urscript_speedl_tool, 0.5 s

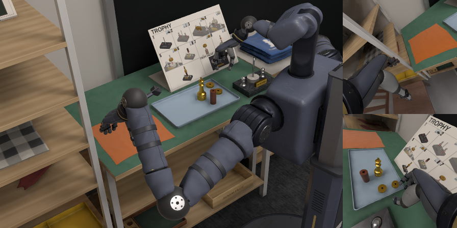R 170 1038 1761, -7 94 -33, -97 1 22, 24, tips 15 19 124, 15 72 125, 6 44 73, -10 40 65, -21 39 59. L -213 909 1139, 0 100 0, 71 0 -70, 96, tips 15 12 123, 21 -106 124, 4 -106 125, -13 -107 122, -28 -104 102. Base. Camera 1918, -4 59 81, 100 6 0

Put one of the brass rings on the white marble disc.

speedl(in_tool([-0.007, 0.105, 0.089, 0.00, 0.00, 0.00]), a=5) # right
rq_move(179) # right
set_thumb([0.000, 0.000, 0.000]) # right
set_index([0.000, 0.000, 0.000]) # right
set_middle([0.000, 0.000, 0.000]) # right
set_ring([0.000, 0.000, -0.002]) # right
set_little([-0.002, 0.000, 0.000]) # right
speedl(in_tool([0.000, 0.000, 0.000, 0.00, 0.00, 0.00]), a=5) # left
rq_move(0) # left
set_thumb([0.000, 0.000, 0.000]) # left
set_index([0.000, 0.000, 0.000]) # left
set_middle([0.000, 0.000, 0.000]) # left
set_ring([0.000, 0.000, 0.000]) # left
set_little([0.000, 0.000, 0.000]) # left
set_base([0.000, 0.000, 0.000])
